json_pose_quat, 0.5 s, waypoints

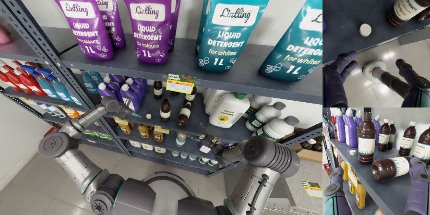R 362 -98 104, 62 78 0, 77 -61 19, 83, tips 0 -50 96, 8 49 97, -8 49 97. L 373 238 126, 36 -44 -82, -43 -86 27, 50, tips 0 32 96, 8 -30 97, -8 -30 97. Camera 55 18 631, 61 15 -78, 23 -97 0
{"right": {"position": [0.362, -0.098, 0.104], "rotation": [0.244, -0.604, -0.366, -0.665], "gripper": 0.083, "thumb": [0.000, -0.050, 0.096], "index": [0.008, 0.049, 0.097], "middle": [-0.008, 0.049, 0.097]}, "left": {"position": [0.373, 0.238, 0.126], "rotation": [0.192, 0.936, -0.185, 0.230], "gripper": 0.050, "thumb": [0.000, 0.032, 0.096], "index": [0.008, -0.030, 0.097], "middle": [-0.008, -0.030, 0.097]}}

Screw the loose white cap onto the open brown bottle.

{"right": {"position": [0.380, 0.010, 0.098], "rotation": [0.207, -0.670, -0.235, -0.674]}, "left": {"position": [0.436, 0.203, 0.084], "rotation": [0.026, 0.999, -0.022, 0.038], "gripper": 0.053, "index": [0.008, -0.032, 0.097], "middle": [-0.008, -0.032, 0.097]}}
